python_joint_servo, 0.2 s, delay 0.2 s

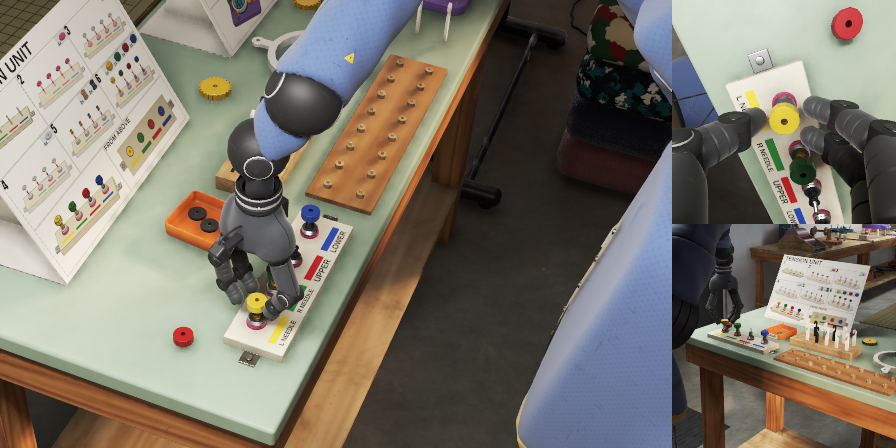R joints 144 -12 -127 112 -27 33 -136, 536 237 932, 0 0 -100, 99 -13 0, 31, tips 0 -27 176, 15 26 178, -15 26 178. Torso joints 544. Base. Camera -86 1071 2071, 37 -62 -69, -82 -56 6
arm.servo_j([2.513, -0.213, -2.208, 1.959, -0.463, 0.578, -2.380])
arm.gripper.move(0.031)
arm.move_thumb(0.000, -0.027, 0.176)
arm.move_index(0.015, 0.026, 0.178)
arm.move_middle(-0.015, 0.026, 0.178)
torso.move(0.544)
base.move(0.000, 0.000, 0.000)

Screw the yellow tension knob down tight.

arm.servo_j([2.487, -0.195, -2.180, 1.960, -0.514, 0.568, -2.393])
arm.gripper.move(0.019)
arm.move_thumb(0.000, -0.021, 0.176)
arm.move_index(0.015, 0.020, 0.178)
arm.move_middle(-0.015, 0.018, 0.178)
torso.move(0.543)
